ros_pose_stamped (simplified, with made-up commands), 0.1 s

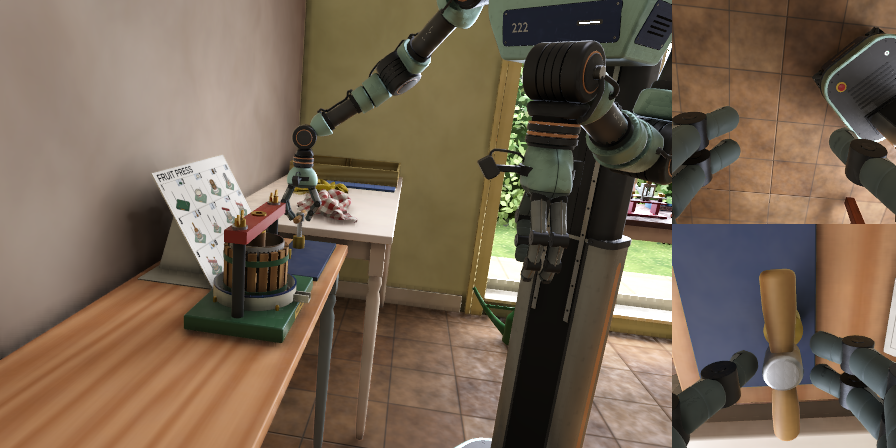R 223 -668 873, 0 0 -100, 70 -71 0, 33, tips 0 -25 146, 12 24 147, -12 24 147. L 444 211 1040, 0 0 -100, -68 -73 0, 56, tips 0 38 145, 12 -36 147, -12 -36 147. Base. Camera 1022 540 1228, -59 -76 -25, -80 60 7
right_pose: {position: {x: 0.2228, y: -0.6679, z: 0.8725}, orientation: {x: 0.926, y: 0.378, z: 0.000, w: 0.002}}
right_gripper: {position: 0.0326}
right_thumb: {thumb_x: 0.0000, thumb_y: -0.0254, thumb_z: 0.1456}
right_index: {index_x: 0.0115, index_y: 0.0242, index_z: 0.1467}
right_middle: {middle_x: -0.0115, middle_y: 0.0243, middle_z: 0.1467}
left_pose: {position: {x: 0.4442, y: 0.2110, z: 1.0402}, orientation: {x: -0.931, y: 0.366, z: 0.001, w: 0.002}}
left_gripper: {position: 0.0564}
left_thumb: {thumb_x: 0.0000, thumb_y: 0.0376, thumb_z: 0.1451}
left_index: {index_x: 0.0115, index_y: -0.0360, index_z: 0.1467}
left_middle: {middle_x: -0.0115, middle_y: -0.0359, middle_z: 0.1467}
base: {forward: 0.0000, left: 0.0000, turn_left: 0.000}

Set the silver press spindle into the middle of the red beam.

right_gripper: {position: 0.0271}
right_thumb: {thumb_x: 0.0000, thumb_y: -0.0204, thumb_z: 0.1456}
right_index: {index_x: 0.0115, index_y: 0.0192, index_z: 0.1467}
right_middle: {middle_x: -0.0115, middle_y: 0.0193, middle_z: 0.1467}
left_pose: {position: {x: 0.4442, y: 0.2111, z: 1.0402}, orientation: {x: -0.931, y: 0.366, z: 0.001, w: 0.002}}
left_gripper: {position: 0.0569}
left_thumb: {thumb_x: 0.0000, thumb_y: 0.0380, thumb_z: 0.1451}
left_index: {index_x: 0.0115, index_y: -0.0364, index_z: 0.1467}
left_middle: {middle_x: -0.0115, middle_y: -0.0363, middle_z: 0.1468}
base: {forward: 0.0001, left: -0.0001, turn_left: 0.000}
